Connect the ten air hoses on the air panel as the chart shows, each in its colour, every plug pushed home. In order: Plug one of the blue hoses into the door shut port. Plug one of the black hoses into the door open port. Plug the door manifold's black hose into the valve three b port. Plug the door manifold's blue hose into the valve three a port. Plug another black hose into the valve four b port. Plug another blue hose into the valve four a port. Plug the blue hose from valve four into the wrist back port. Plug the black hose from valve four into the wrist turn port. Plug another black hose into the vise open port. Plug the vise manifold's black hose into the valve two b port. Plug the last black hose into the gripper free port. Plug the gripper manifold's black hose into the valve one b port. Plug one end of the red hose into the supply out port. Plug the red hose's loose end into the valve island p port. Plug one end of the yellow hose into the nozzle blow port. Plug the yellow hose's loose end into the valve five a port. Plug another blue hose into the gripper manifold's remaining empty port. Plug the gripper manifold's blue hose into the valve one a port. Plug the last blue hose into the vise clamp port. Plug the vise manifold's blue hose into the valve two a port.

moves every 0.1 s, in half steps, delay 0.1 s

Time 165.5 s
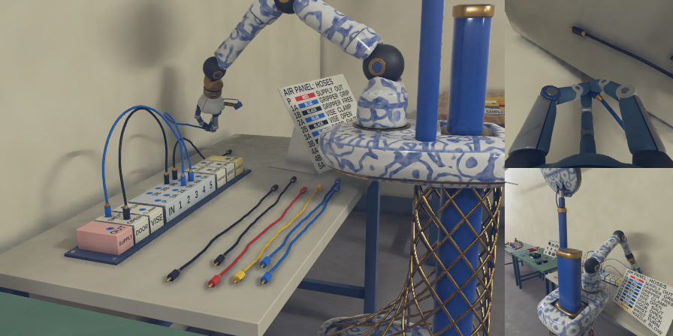C516 R458601737483585550439531427004t500492643i511502644m489502644e527496683

R495478448479516528500e528464493
R495478450476516527500e528466493
R497478449475516525500e529468493
R497480449475516525500
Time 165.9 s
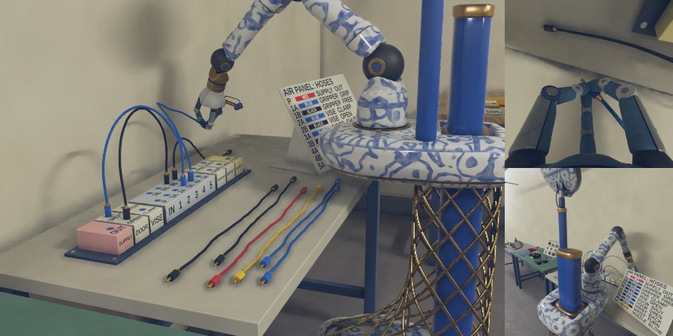C516 R457596725471587539426505433004t500492643i511502644m489502644e533488680

R499480449475516525500
R504484449475516525500
R508492450473516524500
R514500447472514522500
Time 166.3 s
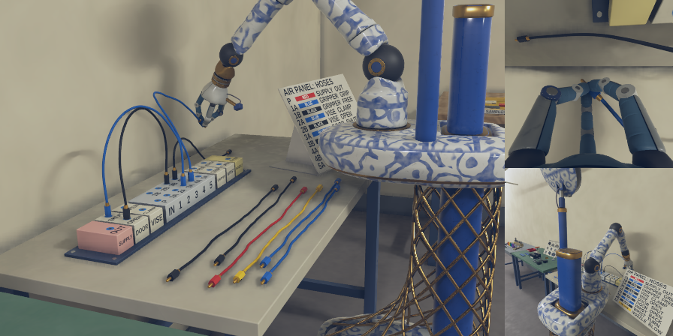C516 R456592714458586528420479444004t500492643i511502644m489502644e538482677

R518504448472514522500
R518506448472514522500
R520508447472514522500
R520508447469514521500
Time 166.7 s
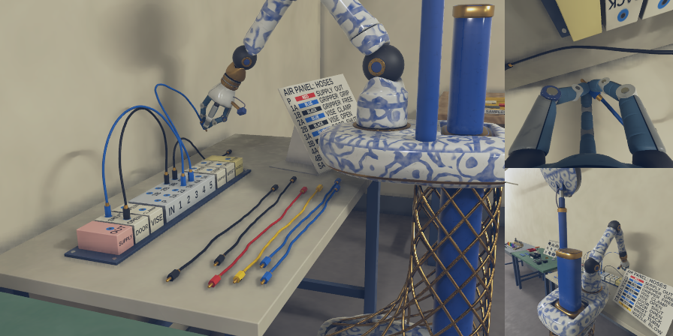C516 R459593702446583516420456460004t500493643i511502644m489502644e542478675

R520508447469514519500
R521508449469514519500
R517512450471512518500
R511520457474510515500
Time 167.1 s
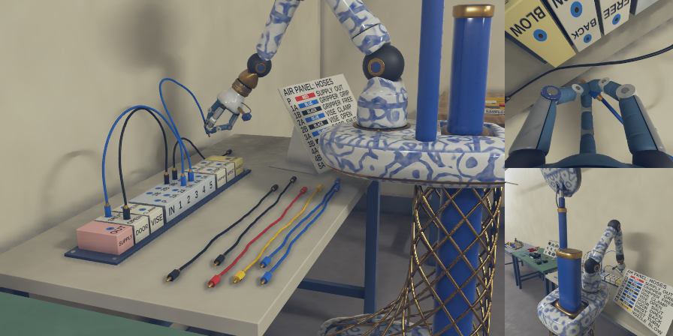C516 R463594690435576505425437481003t500493643i511502644m489502644e544477676

R504530466479508512500
R496540478486504508500
R489548487
R485544495498500501500
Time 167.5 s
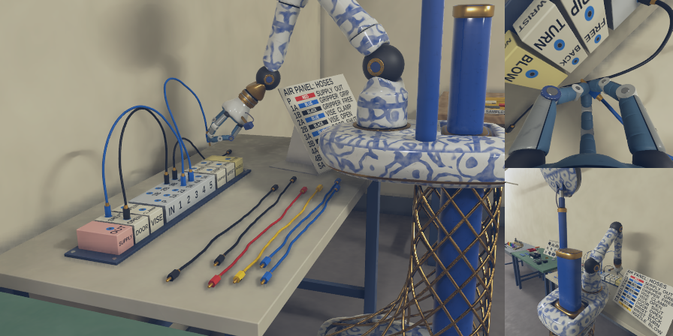C516 R464600682429570498430429496003t500493643i511502644m489502644e540482679

R486532497
R493516498
hold
R500500500
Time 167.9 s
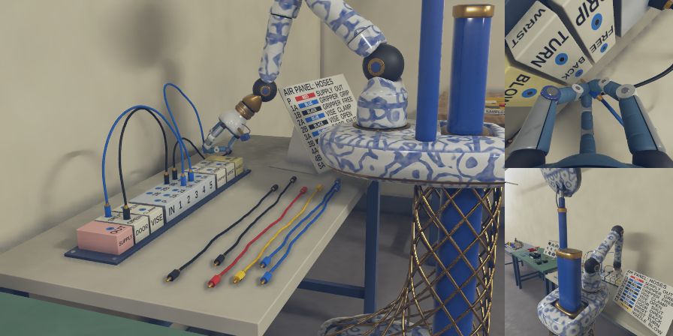C516 R461607681428570497430428497003t500493643i511502644m489502644e534488681

R500500500
hold
hold
hold
